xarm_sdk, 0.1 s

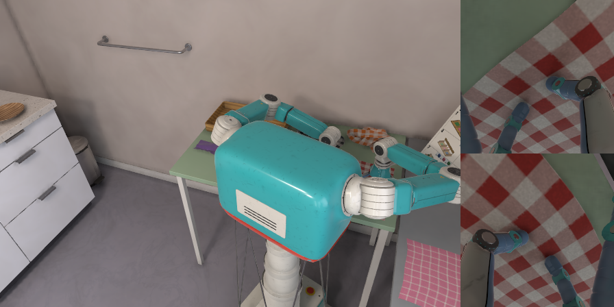R 444 -171 12, 0 -1 -100, -94 -35 1, 29, tips 0 -22 122, 94 0 111, 0 21 123, -96 0 108. L 387 34 13, 0 0 -100, 94 35 0, 30, tips 0 21 123, 96 0 108, 0 -22 123, -94 0 110. Base. Camera -696 -467 1095, 55 55 -62, 65 -75 -9
right.set_servo_cartesian([443.9, -171.5, 12.3, 179.7, -0.4, -69.3])
right.set_gripper_position(197)
right.move_thumb(0.0, -21.6, 122.5)
right.move_index(94.0, 0.0, 110.5)
right.move_middle(0.0, 21.0, 122.7)
right.move_ring(-95.9, 0.0, 108.3)
left.set_servo_cartesian([387.5, 34.0, 12.6, -179.9, 0.1, 110.6])
left.set_gripper_position(201)
left.move_thumb(0.0, 21.5, 122.9)
left.move_index(96.0, 0.0, 108.3)
left.move_middle(0.0, -21.8, 122.8)
left.move_ring(-94.3, 0.0, 110.3)
base.move(0.0, 0.0, 0.0)

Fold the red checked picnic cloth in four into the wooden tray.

right.set_servo_cartesian([444.0, -171.4, 10.3, 179.6, -0.3, -69.2])
right.set_gripper_position(104)
right.move_thumb(0.0, -13.6, 119.0)
right.move_index(94.0, 0.0, 110.1)
right.move_middle(0.0, 9.5, 117.1)
right.move_ring(-94.9, 0.0, 109.8)
left.set_servo_cartesian([387.1, 34.1, 9.3, -179.6, 0.0, 110.5])
left.set_gripper_position(192)
left.move_thumb(0.0, 20.0, 123.4)
left.move_index(96.0, 0.0, 108.2)
left.move_middle(0.0, -19.8, 123.4)
left.move_ring(-97.1, 0.0, 107.5)
